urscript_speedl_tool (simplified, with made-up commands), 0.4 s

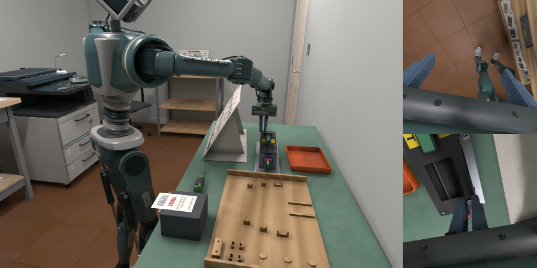R 287 443 1234, 1 100 0, -97 1 26, 8. L -271 261 1627, 0 100 0, 62 0 -78, 110. Base. Camera 532, 0 35 94, 100 1 0

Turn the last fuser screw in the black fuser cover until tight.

right: speedl(in_tool([0.002, 0.000, 0.000, 0.00, 0.00, -0.01]), a=5)
right: rq_move(202)
left: speedl(in_tool([0.000, 0.000, 0.000, 0.00, 0.00, 0.00]), a=5)
left: rq_move(0)
set_base([0.000, 0.000, 0.000])
